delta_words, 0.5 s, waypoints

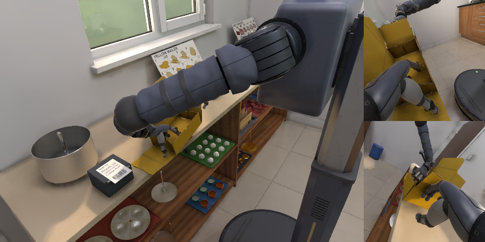R 50 544 1020, -31 89 -32, -66 -45 -60, 41, tips 15 19 124, 24 75 126, 6 75 126, -10 41 66, -21 39 59. L -86 616 812, 42 91 -5, -56 21 -80, 96, tips 15 12 123, 24 -106 124, 6 -106 125, -10 -39 65, -25 -38 60. Base. Camera 1433, -4 52 85, 100 8 0

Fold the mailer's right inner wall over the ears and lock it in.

R right 6 down 6 away 7 tipnear 2 cw 3 open 1t500500501i500500500m501501499r500500500l500500500 L right 4 down 12 near 4 tipnear 2 cw 1 tipright 1t500500499i500500500m500500499r500498508l500500500 B500500500
